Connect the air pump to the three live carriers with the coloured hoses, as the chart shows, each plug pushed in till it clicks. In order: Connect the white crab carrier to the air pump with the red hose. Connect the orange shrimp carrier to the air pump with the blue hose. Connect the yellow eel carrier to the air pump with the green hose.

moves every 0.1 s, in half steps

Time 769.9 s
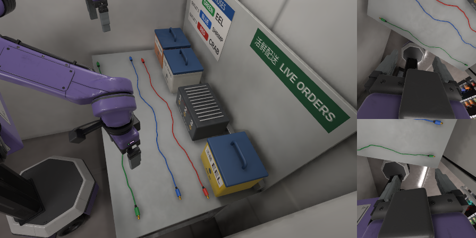C552 R476623312500600500565500424094e394554321 L433602437500600500564500423094e359580418

hold
B502500495
B508500482
R501500498 B516500465
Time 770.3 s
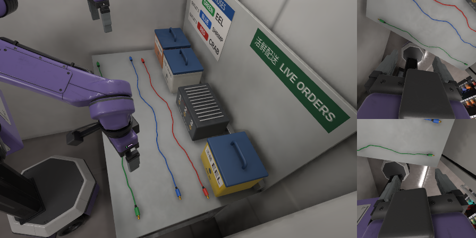C552 R476622309500600500562500422094e394554321 L437601435500600500562500421094e361580419

L507502498 B523499449
R505504498 B529498437
B532498430
L501500496 B532498431
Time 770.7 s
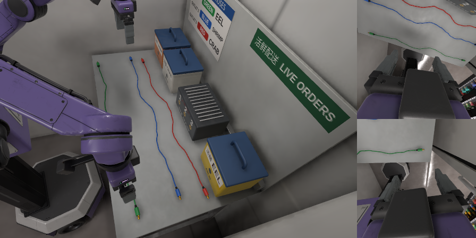C552 R478623289499600500547500412094e399554317 L463602420500600500546500411094e383581418

B530498435
B526499444
B520499458
L498498502 B512499474
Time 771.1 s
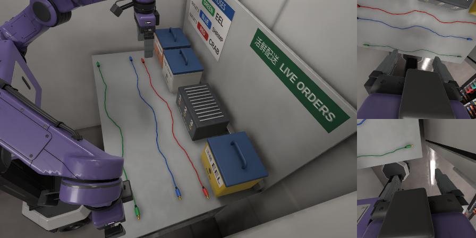C552 R477623273499600500533500406094e402554312 L482602405500600500533500405094e404581415

R498498502 L496498504
R498496504
hold
hold
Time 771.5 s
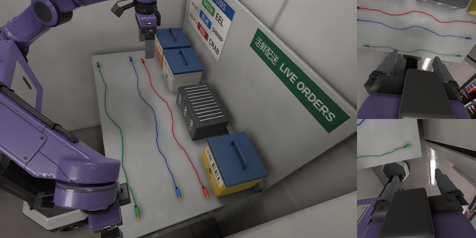C552 R476622273500600500533500405094e403554311 L481601404500600500532500405094e406581414

R502502500
hold
hold
hold
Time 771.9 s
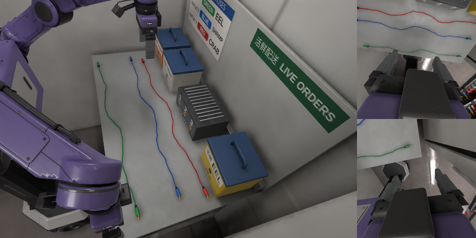C552 R476623273499600500533500405094e403554311 L482602404500600500532500405094e406581414

hold
hold
B500500500
R504500500498502500500
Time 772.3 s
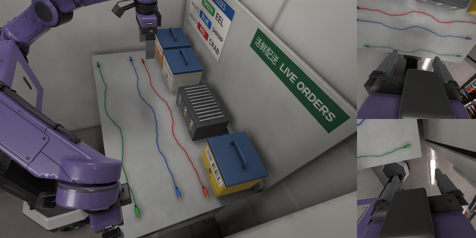C552 R476623273499600500533500405094e403554311 L482602404500600500532500405094e406581414

R512504498494506502500e512502498
R530508496486514504500e526506496
R554516495478522504500e544512491
R580522495470530502500e560518491
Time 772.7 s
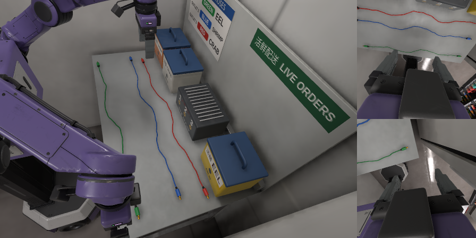C552 R482624272497600492524492403094e407555311 L482601404500600500532500405094e406581414

R602530499464538496500e576526489
R622536506460544487500e586534487
R638540512460548477500e592542485
R650544518462550465500e594550483
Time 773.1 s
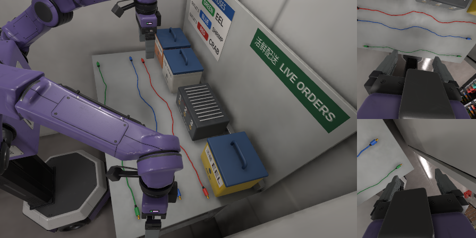C552 R502630273499595470499470405094e420560309 L482602404500600500532500405094e406581414

R654548524469550458500e590556483
R650548528477550450500e584560481
R638544528487548446500e576560481
R622538524493544446500e562556481
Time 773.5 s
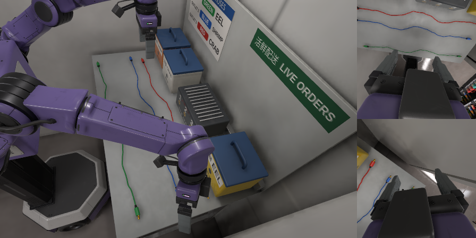C552 R526638277512589456463463415094e435570306 L482602404500600500532500405094e406581414

R604532519499538450500e550550485
R582524513501530458500e538542487
R558516509502522468500e526530490
R534510504502514480500e514516492
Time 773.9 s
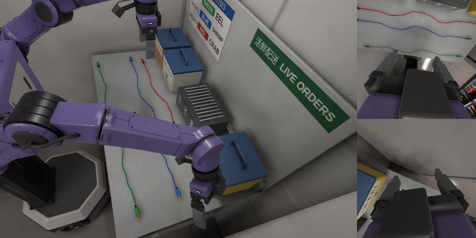C552 R538642279523585453443473422094e443578303 L482602404500600500532500405094e406581414

Re506506496
hold
hold
hold
R502502504500500498460 L498512516502494500460
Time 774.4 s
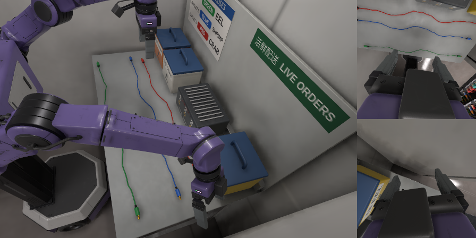C552 R540642279525585453440476424094e444579303 L482602404500600500532500405094e406580414

R502508508502502498460 L496526534504484498460
R502516512504506496460 L489546560508474496460
R504520516504508496476 L487560580510464494476
R506526520506510494500 L483572596512458494500
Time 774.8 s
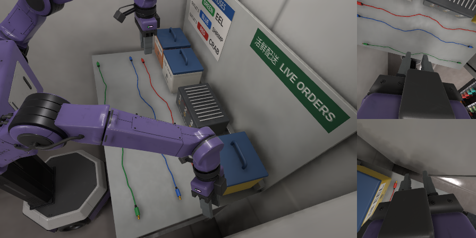C552 R541644281526585454437478425030e444579304 L481608412501600504544503410030e399573418

R508532522506512494500 L483578604512454494500
R508538526508514492500 L483582608512454494500
R510544530510514492500 L483582608514454494500
R510546534510516492500 L483582608514452494500
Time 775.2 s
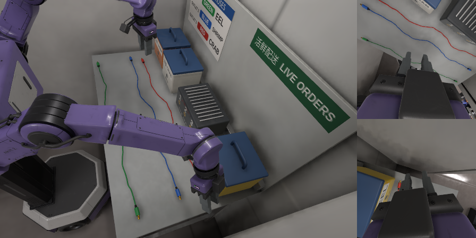C552 R542650285526586455431484429030e446582306 L478621429502599511566507425030e393567422

R510546534510516492500 L481582606514452492500
R510548534510516490500 L481582606514452492500
R510548532510516490500 L481582606514454494500
R512546532510516490500 L481580606514452494500
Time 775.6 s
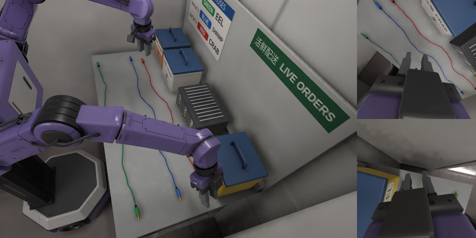C552 R544657290526587458425491435030e449586309 L475634445502598518582509444030e392567424

R512546534510516490500 L481582606514452494500
R512546534512518490500 L481582606514452494500
R510546534510518492500 L481582606514452494500
R510546534510516492500 L481582606514454494500e532536522
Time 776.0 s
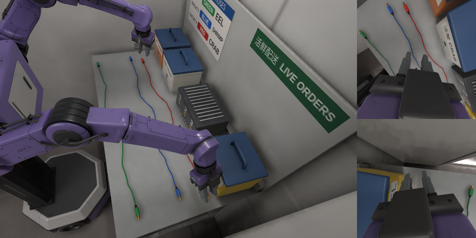C552 R546666296526588461418499443030e451591312 L472649465498596527596510472030e396571426

R510548534510516490500 L481582604514454492500e536540526
R512546532510516490500 L481584604514454492500
R510546532510516490500 L481582604514452492500
R510542530510514492500 L481582604514452494500
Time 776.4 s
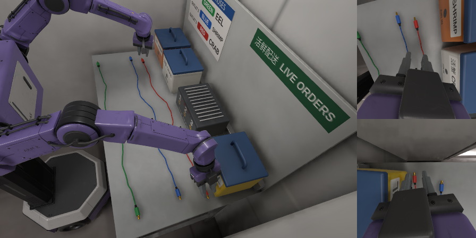C552 R547674301527589463413507452030e453597315 L468663482494594533600507500030e402578431

R508538526510512492500 L481582604514452494500
R508532522508512494500 L481580602514454494500
R506524520506510494500 L483576596514456494500
R504520514504508496500 L485562578512464494500
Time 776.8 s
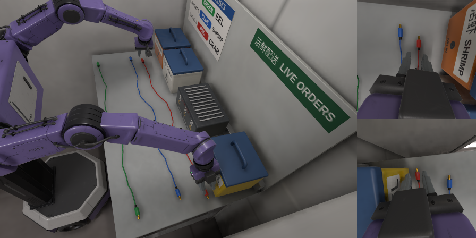C552 R549680306528589465410512459030e455601317 L465676500487592537596503527030e409590437

R504514510 L489548558508474496500
R502510506502502498500 L496526534506484496500
R500504502
hold
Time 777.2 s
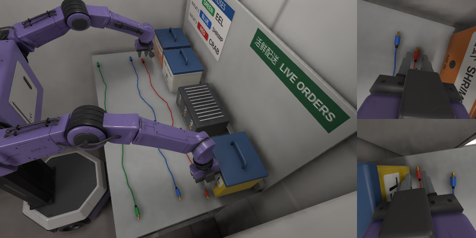C552 R549682307529589466409514460030e455603317 L464682507484591539592500539030e411597441

L500500500
hold
hold
R496516500502502500505 L502516500
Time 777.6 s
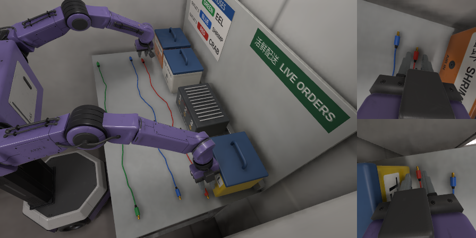C552 R549681307529589466409514460032e455603317 L464682507484591539592500539030e411597441

R494532502502502498500 L502534500
R492550502 L502550502
R496556502 L502556502
R498552500 L500552502
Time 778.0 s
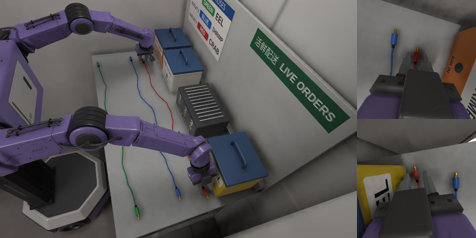C552 R548689307529590466409515461035e455605318 L464690508484591539592500539030e413601441

R498540500 L500540500500500500500
R500524500
L498510500
L500502500
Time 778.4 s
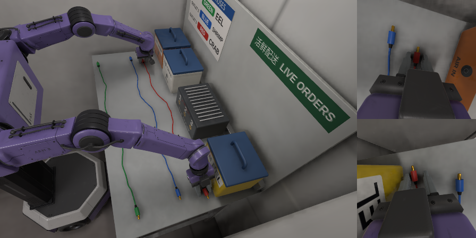C552 R548693307529590466409515461035e456608318 L464694507484591539592500539030e413605442

hold
R498500500500500500465 L500502500500500500470
hold
hold
hold
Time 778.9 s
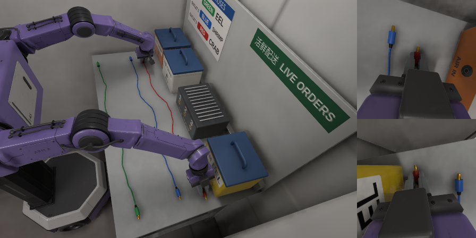C552 R548693307529590466409515461015e456608318 L464694507483591539592500539014e413605442

R502496502 L500498500
R500482504500498500500 L502482498
R496466508500496500500 L506464494500506500500
R490456516498484500500 L510454486500518500500
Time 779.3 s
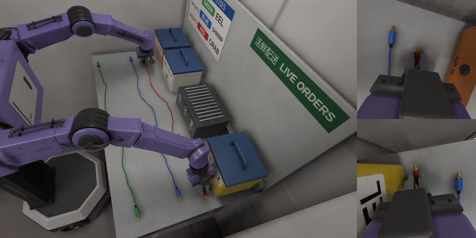C552 R548691308530589467409515461014e456606319 L464692507484591539592500538014e413603441

R484456526498474500500 L514458476500530500500
R482462534496464502500 L520464472500540500500
R479468540496458502500e478442498 L524472470500546500500
R479472544496456504500 L524476468500550500500
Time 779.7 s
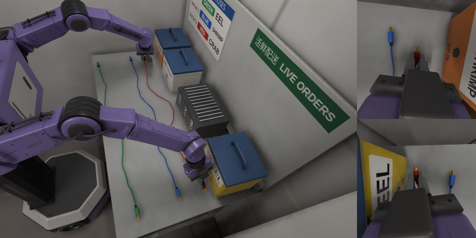C552 R545685313535589471418514445014e452597320 L467686503492591542598500519014e411596438

R477474550496454504500 L524482464500550500500
R475476554496454502500 L523486462500550500500
R473480562496454502500 L523490460500550500500
R469488572496454502500 L523494460498550500500e480468502
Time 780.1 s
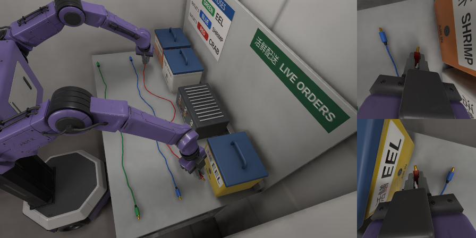C552 R541681321541589478435511425014e448589319 L471683497504590542600500490014e409589435

R467494582494454504500 L523496458498550500500e480470506
R463500589494454502500 L523498456498550500500e480472508
R461502597496454502500 L523500456500550500500e482476508
R461504597496454502500 L521498456500550500500
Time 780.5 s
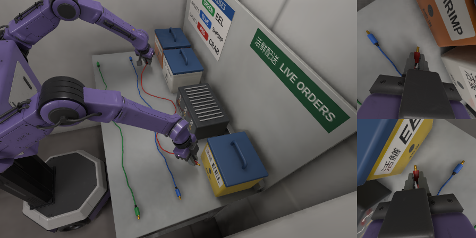C552 R536680336544589487457508410014e444585322 L475683490516591539592500462014e406585436

R463502591496454504500 L521498458500550500500
R467502584496454504500 L523496458500550500500
R469500578496454504500 L523498458500550500500
R471498570496454502500 L523496460500550500500
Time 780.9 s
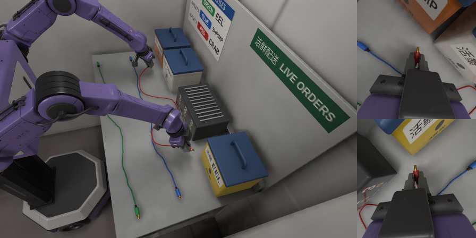C552 R530681350545589496482505402014e443583324 L479682483526591533578500437014e403582439

R473496566496454502500 L523496460500550500500
R475496562496454502500 L523494462498550500500
R475494558496454502500 L522492464498550500500
R477494554496456502500 L522492466498548498500
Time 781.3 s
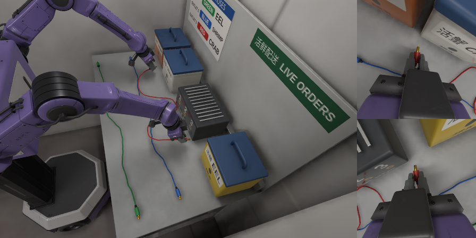C552 R526680361543590506509502400014e443582322 L482682477534591524556500417014e400581444

R479496552496458502500e512506476 L520492466500546498500
R483496542498466502500 L516494472500538498500
R488498532498474502500 L512494478500528500500
R492498518 L506496488500516500500
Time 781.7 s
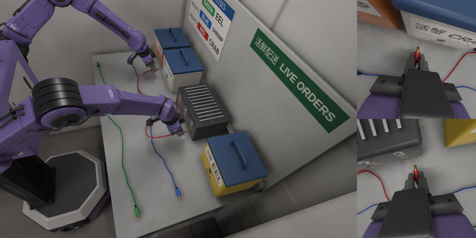C552 R523679368541591513530500405014e445583318 L486681472540591515536500407014e397582450

hold
R498500502500498500500 L500500498
hold
hold
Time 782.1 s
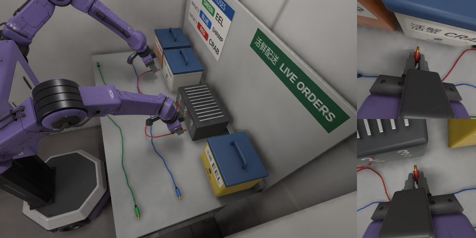C552 R522679369540591514533500405014e445583318 L486680471540591514533500406014e396582451

R502504508500500502500 L508504484
R502510516 L516506466
R508514524498500504500 L527508448
R512514526498500504500 L535510442
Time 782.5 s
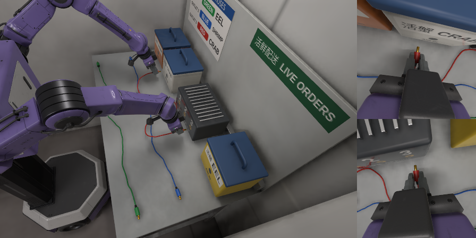C552 R522680371539591513533500406014e446585319 L488681467540591514533500406014e399582448

R518510522 L539508457
R524506516 L540506477
R526502512 L536502494
R528500512 L534500504
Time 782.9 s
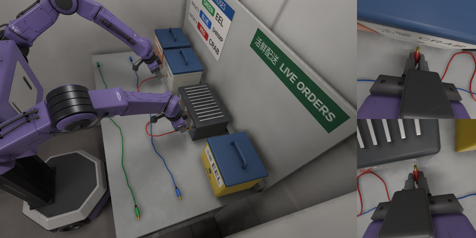C552 R526682375537592513533500405014e448590322 L495682462540591514533500406014e403586445

R528498510 L530500508
R528500510 L530500510
R532498508 L528500510
R532500510 L530500512
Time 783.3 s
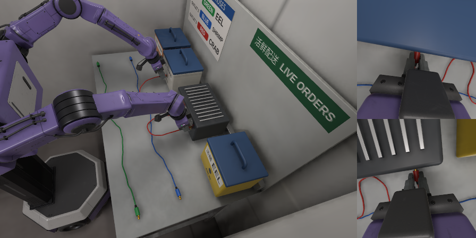C552 R529682376537592513533500406014e450595323 L498682463540591514533500406014e406590445

R528500508 L526500510
hold
hold
hold
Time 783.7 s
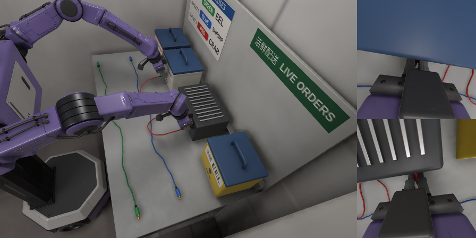C552 R531682377536593512533500406014e451597324 L500682463539591513533500405014e407592446

R508500502 L508500502
R500500500502500496515 L500500500500500496516
R498500498 L498500500
hold
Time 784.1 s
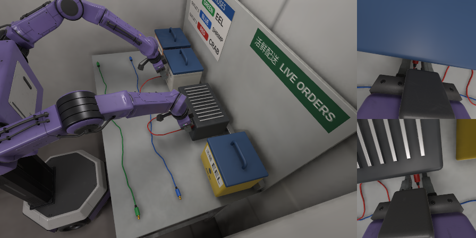C552 R531682377537592513533500406029e451596323 L500682463540591513533500405030e406591446

L494500500502500500500
R496494498 L496494498
R492482498 L492480496e490486504
R488466492500502500500 L484466496500498500500
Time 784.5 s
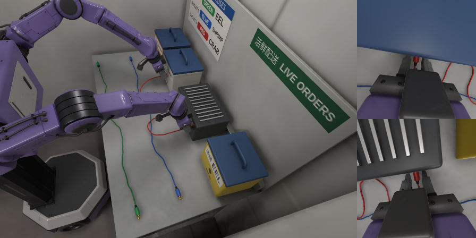C552 R530681376537592513533500406029e450594323 L499682463540591514532500405030e405590445

R484456478500512500500 L468456506500488500500
R483458460500522500500 L454458517500476500500
R487470442500534500500 L446466531500464500500
R493482432500542500500 L443476539500456500500
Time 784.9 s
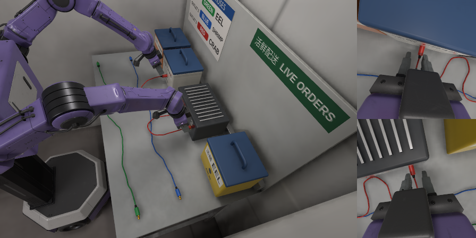C552 R528674371539592510523500403029e446587321 L493675465538591518542500409030e401582444

R497490426498546500500e478468500 L441484547500452500500
R497492424498548500500e480472502 L439490553500450502500
R495494422498550498500e480476504 L435496557500450502500
R493496418498550498500e480478506 L433502559500450502500
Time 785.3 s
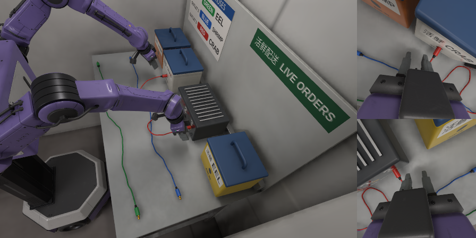C552 R527673359540592498496500400029e443581321 L483673473532591528566500425030e398576439

R493502416498550498500e482482508 L431508563500450500500
R491506414500548500500e486486508 L429514565500450500500
R489514412500548500500e490490508 L431516567500450500500
R489518408500548500500e492494506 L431520565500450500500
